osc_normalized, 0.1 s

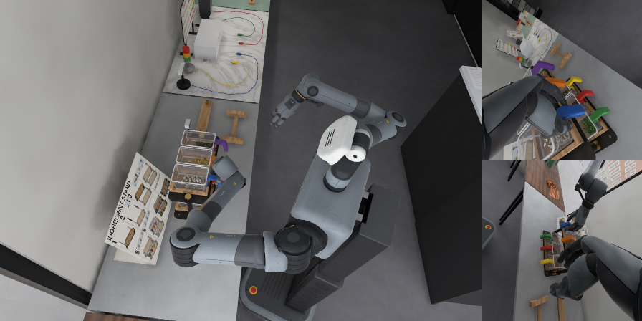R 330 -398 380, 29 -11 -95, 33 94 0, 44, tips 16 16 124, 26 77 125, 6 77 124, -13 41 66. L 469 -62 278, 21 25 -95, -32 93 17, 28, tips 17 -22 123, 25 -68 125, 6 -67 125, -14 -66 121. Base. Camera 142 534 1462, 20 -51 -84, -90 -43 5

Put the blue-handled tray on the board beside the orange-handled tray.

[0.000, 0.000, 0.000, 0.000, 0.000, 0.000, 0.08, 0.000, 0.000, 0.000, 0.000, 0.000, 0.000, 0.000, 0.000, 0.000, 0.000, 0.000, 0.000, 0.000, 0.000, 0.000, 0.000, 0.000, 0.000, 0.07, 0.000, 0.000, 0.000, 0.000, 0.000, 0.000, 0.000, 0.000, 0.000, -0.002, -0.011, 0.000, 0.000, 0.000, 0.000]
